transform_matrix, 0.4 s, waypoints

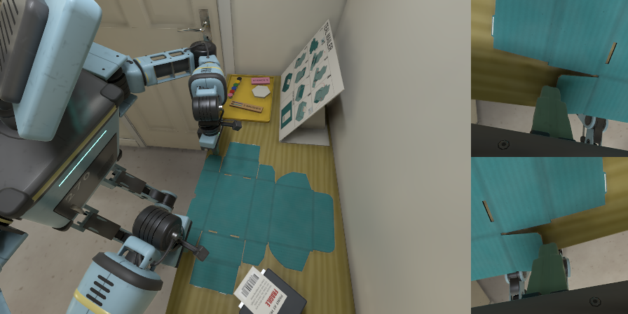R 437 -98 45, -1 0 -100, 10 -100 0, 0. L 402 239 44, 0 0 -100, 9 -100 0, 0. Base. Camera 641 -152 668, -21 51 -83, 95 31 -5
right matrix: 0.995 0.100 -0.005 0.437 0.100 -0.995 -0.002 -0.098 -0.006 0.002 -1.000 0.045; gripper: 0.000
left matrix: 0.996 0.091 -0.005 0.402 0.091 -0.996 -0.003 0.239 -0.005 0.002 -1.000 0.044; gripper: 0.000
base: 0.000 0.000 0.000

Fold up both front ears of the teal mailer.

right matrix: 0.995 0.100 -0.006 0.438 0.100 -0.995 0.003 -0.111 -0.006 -0.003 -1.000 0.015
left matrix: 0.996 0.090 -0.002 0.401 0.090 -0.996 -0.007 0.251 -0.003 0.007 -1.000 0.014
